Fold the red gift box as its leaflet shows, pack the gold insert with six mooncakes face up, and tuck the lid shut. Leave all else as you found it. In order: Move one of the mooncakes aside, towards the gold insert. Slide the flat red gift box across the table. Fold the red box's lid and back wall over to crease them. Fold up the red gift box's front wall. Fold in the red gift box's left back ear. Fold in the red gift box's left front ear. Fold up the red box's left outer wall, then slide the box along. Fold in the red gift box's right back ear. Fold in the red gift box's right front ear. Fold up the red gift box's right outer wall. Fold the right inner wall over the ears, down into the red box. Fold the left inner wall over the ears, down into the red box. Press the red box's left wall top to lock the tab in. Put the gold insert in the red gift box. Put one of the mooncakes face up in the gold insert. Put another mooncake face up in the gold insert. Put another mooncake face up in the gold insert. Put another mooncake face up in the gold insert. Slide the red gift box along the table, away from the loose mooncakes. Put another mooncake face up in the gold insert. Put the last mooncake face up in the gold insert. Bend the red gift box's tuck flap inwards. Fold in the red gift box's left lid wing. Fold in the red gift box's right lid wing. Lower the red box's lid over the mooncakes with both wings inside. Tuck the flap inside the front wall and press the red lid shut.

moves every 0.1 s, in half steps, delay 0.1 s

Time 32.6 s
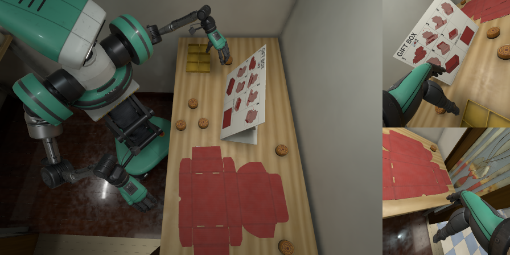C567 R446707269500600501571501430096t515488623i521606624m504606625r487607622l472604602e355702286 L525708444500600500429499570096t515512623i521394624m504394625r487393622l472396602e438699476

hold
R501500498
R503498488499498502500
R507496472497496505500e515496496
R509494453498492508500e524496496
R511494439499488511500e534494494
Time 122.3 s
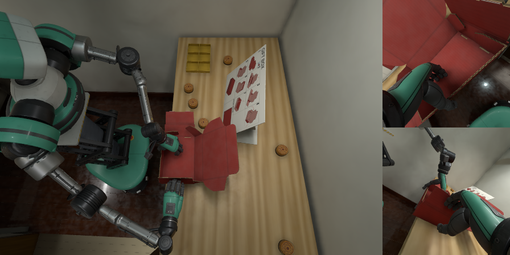C567 R471725272505585553508447584052t515513624i521580625m504580626r488581621l472583609e397696259 L463740321473596505406473519072t515498625i520412625m504410624r487413621l473411609e425670403

hold
R502504501m500502500
hold
hold
R507496514496494500500t500502500i500498500m500499501r500498500l500497500e504492497
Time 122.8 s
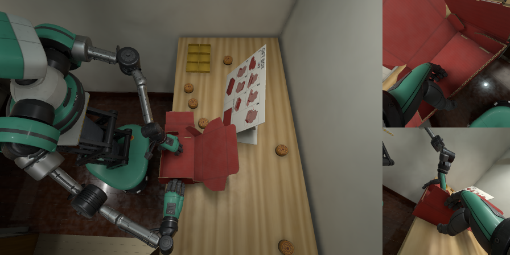C567 R472725272505585553508447584053t515513624i521580625m504581625r488581621l472583609e398695260 L463740321473596505406473519072t515498624i520412625m504410624r487413621l473411609e425670403

R510490529491490500500t500503500i500499500m500500501r500495500l500495500e506488496
R512488539486488502500t500506499i500497500m500499500l500495500
R510492540482490500500t500506500i500497500m500499500r500495500l500496500
R506498538478494500500t500505500i500497500r500496500l500497500
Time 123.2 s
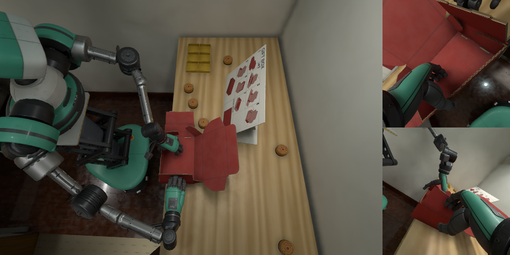C567 R473723276502588548504452587048t515516624i521578625m504579625r488577621l472579609e399694259 L463740321473596505406473519072t515498624i520412625m504410624r487413621l473411609e425670403

R505506536473498501500t500504500i500498500m500500501r500496500l500496500
R503512530471500501500t500505499i500498500m500499500r500496500l500496500
R502516528469500501500m500499500r500496500l500496500
R503520526469500501500t500504499i500499500m500499500l500497500
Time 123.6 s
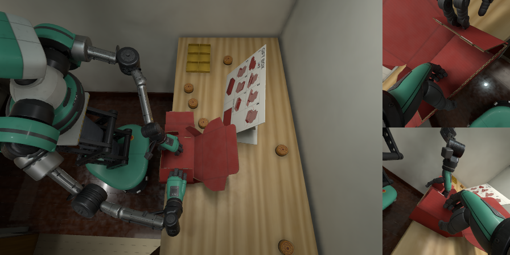C567 R474724282500595532501468595036t515522624i521571625m504575625r488572621l472574609e398695260 L463740321473596505406473519072t515498624i520412625m504410624r487413621l473411609e425670403

R503522521471500500500t500503500r500498500
R503516512482502500500i500500501m500499500
hold
R502510501497500501500t500502500i500500501m500499501
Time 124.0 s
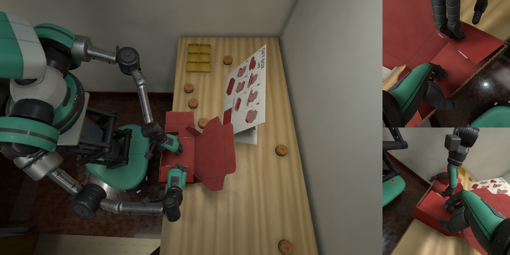C567 R474726286501599515501485599029t515526623i521568624m504573624r488569621l472571609e397696260 L463740321473596505406473519072t515498624i520412625m504410624r487413621l473411609e425670403

R503510499t500502500m500498501
Rt500502500
Rt500502500i500499500m500498500 L496514503
Rt500502500m500497500 L496506503503498508500t500500501i500498501m500495501r500497501l499497499
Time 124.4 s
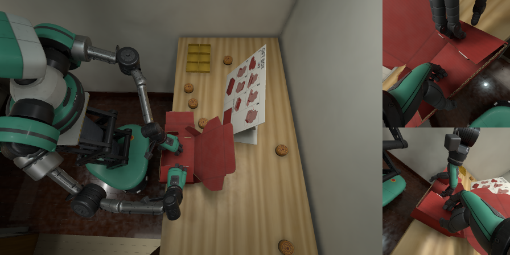C567 R474726286501599514501486599026t515528624i521567625m504572625r488569621l472571609e397696260 L463740321473596505406473519072t515498624i521412625m504409624r487413621l473411609e425670403

Rt500502500 L497492501t500508500i500492501m500491501r500491501l499492497
Rt500496501i500502501m500497501 L495468502502498505500t500513499i500484499m500489500r500482500l500489496
L491442500501500498500t500512498m500488500l500489495
L487426500499500493500i500491498m500492500r500490499l500492496
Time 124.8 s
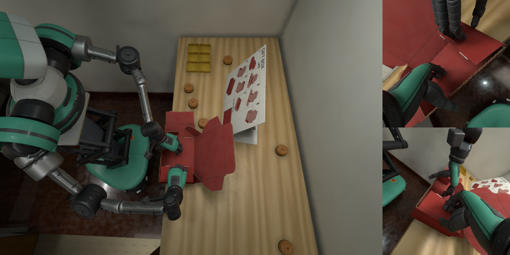C567 R474726286500599514501486599025t515528624i521567625m504569625r488569621l472571609e397696260 L462736321472596505406471518093t515508624i521399625m504400625r487399622l472402606e425669403

Ri499502500 L486426502497502492500t500496500i500503500m500504500r500502500l500503501
Rm500499500 L499442511497512492500t500489501i500512501m500512500r500510500l500509504
Ri500502501 L517462519497526492500t500485501i500515501m500512500r500512500l500507504
Ri500502501 L527476526496536494500t500487500i500512500m500512500r500511500l500505502
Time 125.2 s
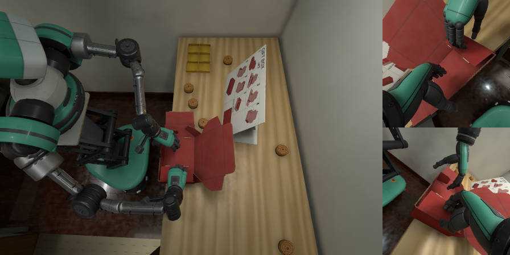C567 R474726286500599514501486599027t515526624i521568625m504568625r488569621l472571609e397696260 L461723322478597505405478523084t515503624i521404625m504404625r487402622l472405607e427663408

Ri500503501 L529480527494538493500t500489500i500512500m500512500r500512500l500509502
L529482527494536493500t500488500i500512500m500512500r500512500l500512501
Rm500501500 L531486528495536491500t500487500i500512500m500512500r500512500l500510500
L533490529495536491500t500489500i500511500m500512500r500512500
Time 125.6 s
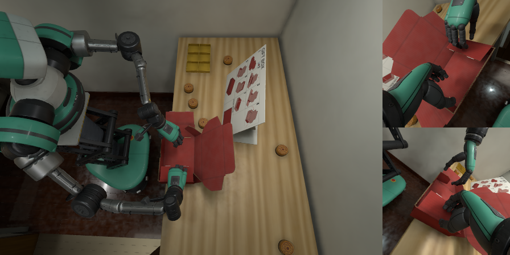C567 R474726286500599514501486599027t515526624i521568625m504568625r488569621l472571609e397696260 L466719328484599507413483547053t515488625i521420625m504419625r487417622l473418610e427662417

L534496532495538491500t500492500i500505500m500505500r500505500
L534500532496536494500t500498500i500503500m500504500r500505500l500504500
L534502532496536494500t500502500m500501500r500503500l500505500e494502531
L533504529494536493500t500497499i500504499m500503499l500504500e493502528
